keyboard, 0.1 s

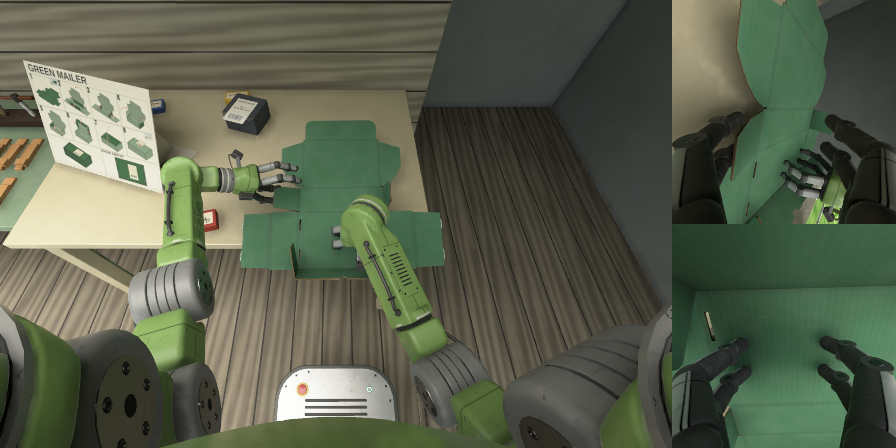R 55 733 388, -1 95 32, -100 -1 -1, 79, tips 19 -47 146, 18 48 146, -18 48 146, -18 -48 146. L -136 645 514, 80 51 33, 55 -83 -5, 90, tips 18 53 146, 18 -53 147, -18 -55 146, -18 53 147. Base. Head 0 59. Camera 1552, 0 86 52, 100 0 0

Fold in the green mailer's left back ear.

R> z12 L> d15 r6 s2
